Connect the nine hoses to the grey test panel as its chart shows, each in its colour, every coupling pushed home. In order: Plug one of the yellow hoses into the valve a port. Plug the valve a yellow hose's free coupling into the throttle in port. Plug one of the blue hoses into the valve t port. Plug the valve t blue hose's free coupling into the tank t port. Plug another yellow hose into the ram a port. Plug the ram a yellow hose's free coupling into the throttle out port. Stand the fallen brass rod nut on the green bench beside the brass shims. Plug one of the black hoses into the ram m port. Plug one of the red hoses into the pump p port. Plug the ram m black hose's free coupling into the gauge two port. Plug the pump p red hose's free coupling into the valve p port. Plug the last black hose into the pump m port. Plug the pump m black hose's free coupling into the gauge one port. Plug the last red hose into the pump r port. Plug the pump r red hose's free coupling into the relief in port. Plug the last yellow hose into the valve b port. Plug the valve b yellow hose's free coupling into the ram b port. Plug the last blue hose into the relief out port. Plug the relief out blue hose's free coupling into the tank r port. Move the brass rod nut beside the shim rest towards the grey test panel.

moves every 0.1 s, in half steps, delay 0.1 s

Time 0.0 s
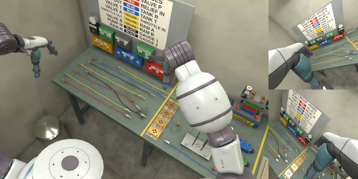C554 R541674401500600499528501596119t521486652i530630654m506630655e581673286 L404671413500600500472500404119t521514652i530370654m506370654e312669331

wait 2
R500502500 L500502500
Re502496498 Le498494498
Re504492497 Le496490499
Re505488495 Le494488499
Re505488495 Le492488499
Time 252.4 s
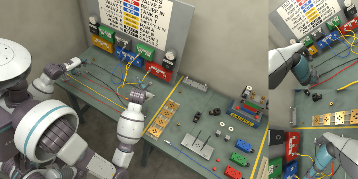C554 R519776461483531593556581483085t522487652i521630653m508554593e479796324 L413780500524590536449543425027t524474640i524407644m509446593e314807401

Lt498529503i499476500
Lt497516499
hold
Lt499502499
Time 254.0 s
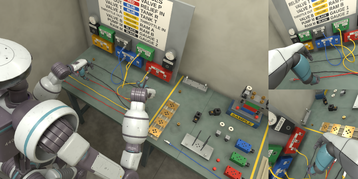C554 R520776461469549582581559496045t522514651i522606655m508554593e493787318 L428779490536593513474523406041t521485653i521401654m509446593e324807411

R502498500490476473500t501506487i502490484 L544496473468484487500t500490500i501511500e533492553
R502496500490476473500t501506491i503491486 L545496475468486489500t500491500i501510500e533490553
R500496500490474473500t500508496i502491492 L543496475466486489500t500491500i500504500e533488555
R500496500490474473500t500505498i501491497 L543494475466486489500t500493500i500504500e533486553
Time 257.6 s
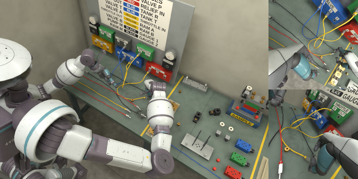C554 R529805465499600504483496599015t524533633i526583635m508554593e532745325 L473775462566541437505414449015t521467653i523417655m508446593e347793454

hold
R500500500
hold
hold
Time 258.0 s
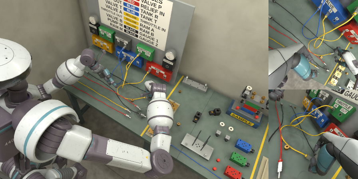C554 R529807465499600504484496599015t524533633i526583635m508554593e531746325 L472775462566541437505414449015t521467653i523417655m508446593e347793454

hold
R500498500
R500498502
R500498502
hold
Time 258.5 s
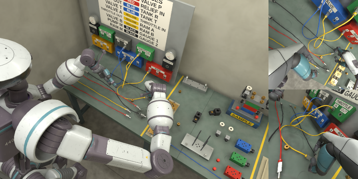C554 R529807465499600504484496599015t524533633i526583635m508554593e531746325 L473775462566541437505414449015t521467653i523417655m508446593e347793454

hold
R502516498
R501530496500502500500
R501538496
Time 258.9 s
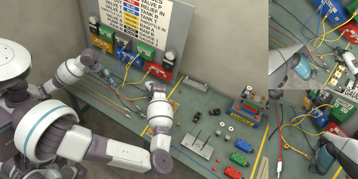C554 R530809465499600504484496599015t524533633i526583635m508554593e531747325 L473775462566541437505414449015t521467653i523417655m508446593e347793454

R500534498
R500530500e496504503
R500526500
R502514500
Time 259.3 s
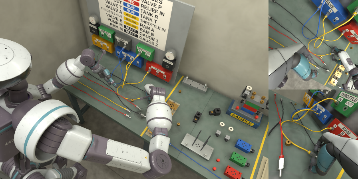C554 R530816464499600504485496599015t524533633i526583635m508554593e529749325 L473775462566541437505414449015t521467653i523417655m508446593e347793454

hold
hold
hold
R500504500i500500501
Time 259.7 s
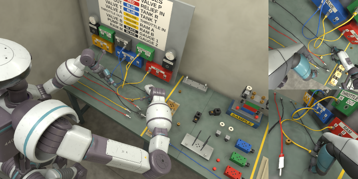C554 R530817464499600504485496599016t524533633i526583635m508554593e529749325 L473775462566541437505414449015t521467653i523417655m508446593e347793454

R500508500
R500500500t500500501
hold
Ri500501500
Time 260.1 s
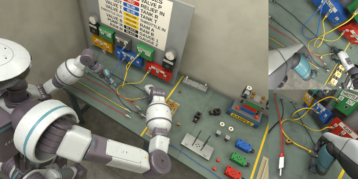C554 R530817464499600504485496599016t524533633i526583635m508554593e529749325 L472775462566541437505414449015t521467653i523417655m508446593e347793454

hold
hold
hold
R500502502t500501500i500499500
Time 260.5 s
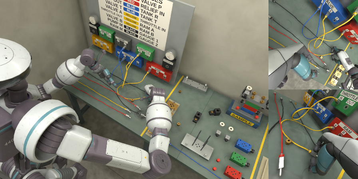C554 R530817464499600504485496599016t524533633i526584635m508554593e529749325 L473775462566541437505414449015t521467653i523417655m508446593e347793454

Rt500504500i500496500
Rt500505500i501495500
Ri501495500
Ri501495500
